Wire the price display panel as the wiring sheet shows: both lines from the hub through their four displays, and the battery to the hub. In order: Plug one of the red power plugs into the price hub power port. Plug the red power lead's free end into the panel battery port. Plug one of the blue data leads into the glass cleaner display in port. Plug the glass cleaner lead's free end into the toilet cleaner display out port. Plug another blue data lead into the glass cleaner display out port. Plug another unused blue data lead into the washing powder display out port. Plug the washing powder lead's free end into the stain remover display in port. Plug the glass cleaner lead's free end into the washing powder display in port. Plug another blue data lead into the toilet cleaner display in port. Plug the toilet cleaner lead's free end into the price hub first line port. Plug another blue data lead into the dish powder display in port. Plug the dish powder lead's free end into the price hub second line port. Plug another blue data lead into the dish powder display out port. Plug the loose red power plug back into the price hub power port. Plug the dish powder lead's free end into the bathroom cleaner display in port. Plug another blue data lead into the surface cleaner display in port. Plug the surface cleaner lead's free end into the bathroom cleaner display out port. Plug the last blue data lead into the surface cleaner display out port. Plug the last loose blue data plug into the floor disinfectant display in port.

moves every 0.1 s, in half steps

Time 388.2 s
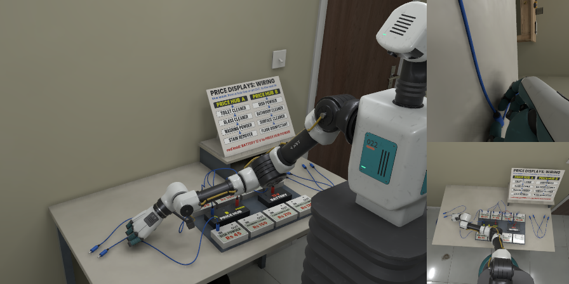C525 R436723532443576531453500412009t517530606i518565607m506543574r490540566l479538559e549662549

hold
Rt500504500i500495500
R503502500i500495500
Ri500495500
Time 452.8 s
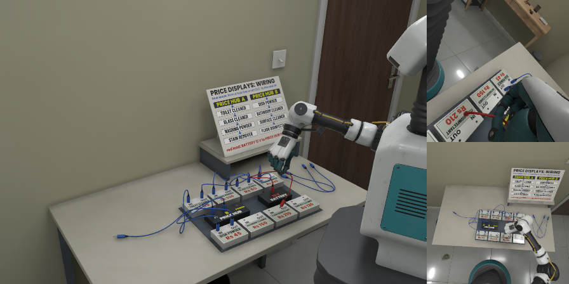C525 R565679571499600500438499422000t519539606i519550607m507544563r490543556l478542551e645635551

R529524515500492500500
R508526506501492498500
R484520495501492498500
R465512490500492500500
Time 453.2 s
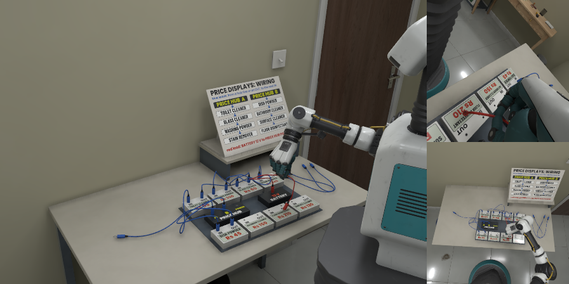C525 R566684573500600500442500418000t519539606i519550607m507544563r490543556l478542551e643638550

R454506487500492500500
R451508484500492500500
R454510484501492498500
R455512483503492500500
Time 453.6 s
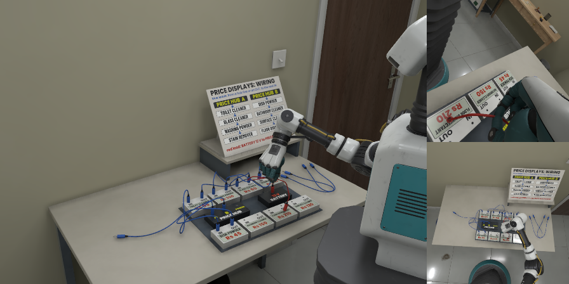C525 R556687570500600500447500415000t519539606i519550607m507544563r490543556l478542551e629649545

R455516483502494501500
R458520482500494500500
R461522482500494500500
R462526480501494498500i502492495
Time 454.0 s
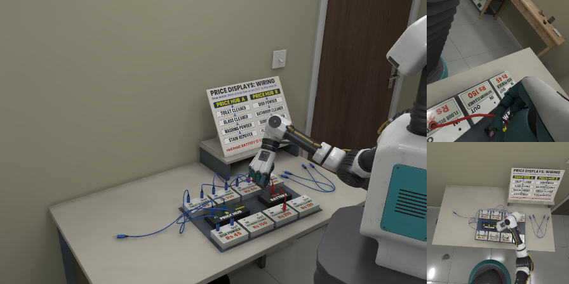C525 R547692567499600500451500413000t518540606i520549607m507544563r490543556l478542551e617655540

R465528483501494498500
R468530482502494501500
R471532482502494501500
R474536482502494501500
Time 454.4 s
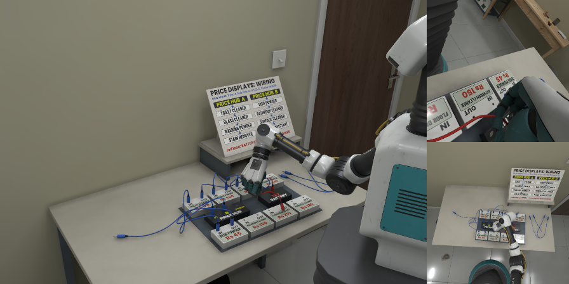C525 R541699564499600500455500411000t518540606i520549607m507544563r490543556l478542551e607658535

R476538481500494500500
R481538482500494500500
R484532485502494501500
R489528489503494500500
